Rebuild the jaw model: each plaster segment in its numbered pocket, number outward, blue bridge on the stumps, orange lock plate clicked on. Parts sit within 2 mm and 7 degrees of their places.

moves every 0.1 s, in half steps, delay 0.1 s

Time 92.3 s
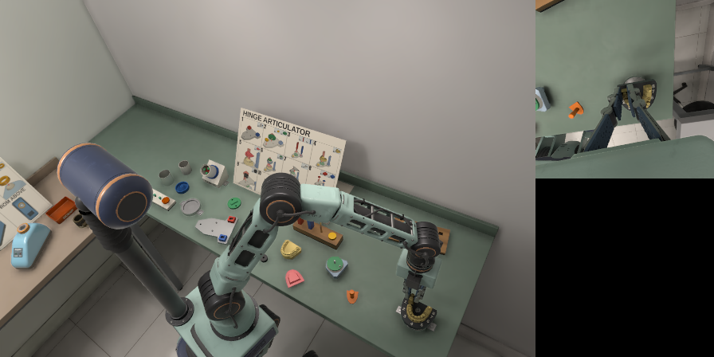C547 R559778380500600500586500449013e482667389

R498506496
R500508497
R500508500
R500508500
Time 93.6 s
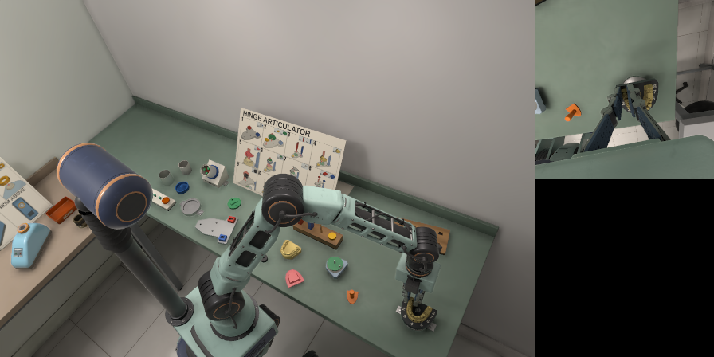C547 R559781379500600500586500449013e483668389

hold
hold
hold
R500482500
R499464502e485490504
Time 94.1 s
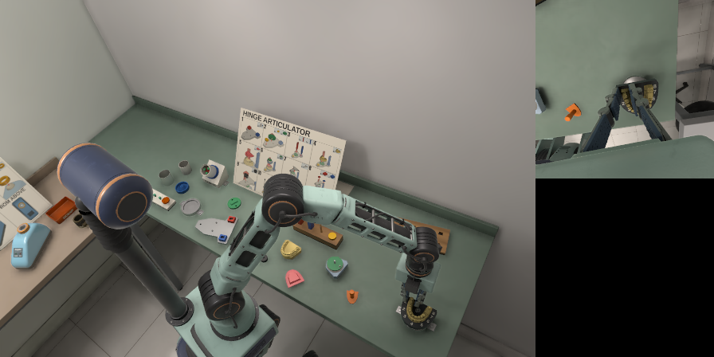C547 R559781379500600500586500449021e483668389

R499438504500494500500e477484501
R499420509500486500500e469480495
R493408522500476500500
R488408541500470500500
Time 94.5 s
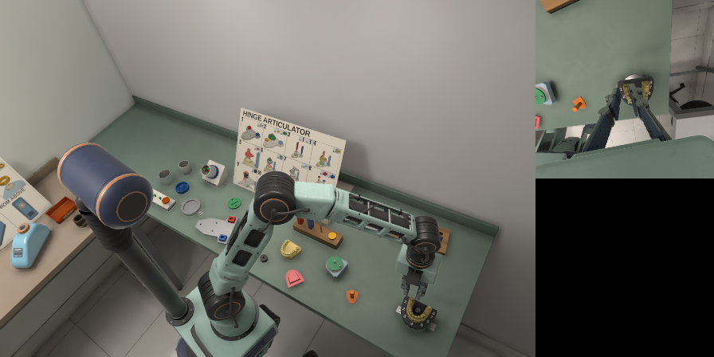C547 R558769380500600500588500453021e478665389

R480426565499468502500
R471448583500466503500
R465472596502464501500
R458490598500466500500
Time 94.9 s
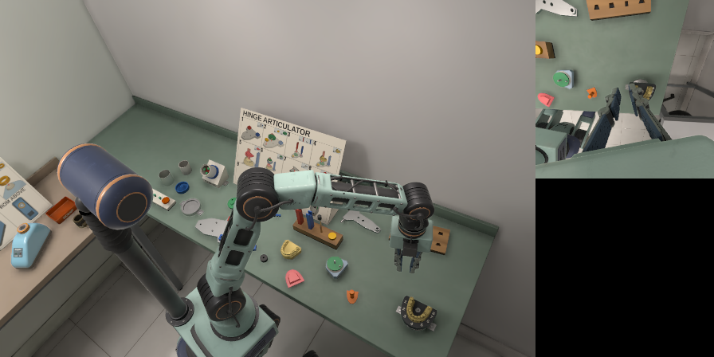C547 R554752393500600500597500475021e470660389

R452502596500466500500
R448504598500466500500
R445504591502468501500
R439504590500466503500
